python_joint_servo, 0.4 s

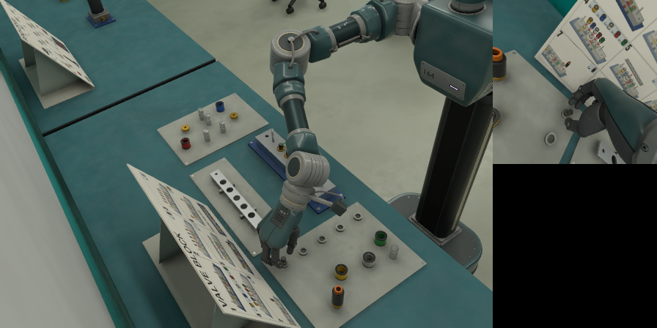R joints 89 11 -106 75 -122 56 -111, 655 89 841, -1 0 -100, 98 18 -1, 25, tips 15 26 124, 24 67 126, 6 67 126, -10 40 66, -21 39 59. Torso joints 629. Base. Camera 957 577 1733, -31 -63 -71, -84 54 -11
arm.servo_j([1.562, 0.193, -1.841, 1.309, -2.121, 0.979, -1.946])
arm.gripper.move(0.025)
arm.move_thumb(0.015, 0.026, 0.124)
arm.move_index(0.024, 0.067, 0.126)
arm.move_middle(0.006, 0.067, 0.126)
arm.move_ring(-0.010, 0.040, 0.066)
arm.move_little(-0.021, 0.039, 0.059)
torso.move(0.629)
base.move(0.000, 0.000, 0.000)

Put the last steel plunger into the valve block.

arm.servo_j([1.549, 0.191, -1.848, 1.304, -2.136, 0.969, -1.936])
arm.gripper.move(0.010)
arm.move_thumb(0.015, 0.033, 0.124)
arm.move_index(0.024, 0.058, 0.125)
arm.move_middle(0.006, 0.057, 0.125)
arm.move_ring(-0.010, 0.041, 0.065)
arm.move_little(-0.022, 0.039, 0.059)
